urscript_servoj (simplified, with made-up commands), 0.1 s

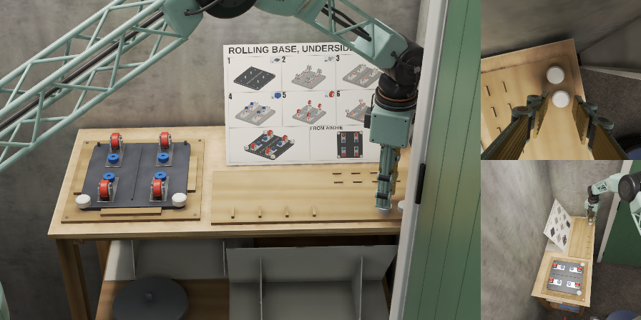R joints 63 60 69 0 51 47, 469 -876 63, 0 0 -100, -94 34 0, 44. Torso joints 145. Base. Camera -916 -568 1145, 81 1 -58, 0 -100 -2
servoj([1.1071, 1.0456, 1.2007, 0.0025, 0.8960, 0.8119])
rq_move(191)
set_torso([0.145])
set_base([0.000, 0.000, 0.0000])

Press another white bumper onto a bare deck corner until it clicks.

servoj([1.1070, 1.0586, 1.2012, 0.0022, 0.8821, 0.8120])
set_base([0.000, 0.000, 0.0001])
